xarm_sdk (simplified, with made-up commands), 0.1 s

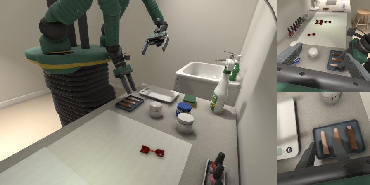R 370 -6 62, 50 -3 -87, -5 -100 0, 42. L 433 115 280, 16 -86 -48, -97 -3 -26, 110. Camera 730 -629 379, -41 81 -41, 88 47 4
right.set_servo_cartesian([370.3, -5.9, 62.1, 179.8, -30.0, -2.9])
right.set_gripper_position(324)
left.set_servo_cartesian([432.6, 114.6, 280.0, -151.6, -56.9, -112.6])
left.set_gripper_position(850)

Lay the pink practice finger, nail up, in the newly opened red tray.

right.set_servo_cartesian([373.0, -5.6, 55.8, 179.8, -30.0, -3.4])
right.set_gripper_position(301)
left.set_servo_cartesian([432.6, 114.5, 280.0, -151.5, -56.9, -112.7])
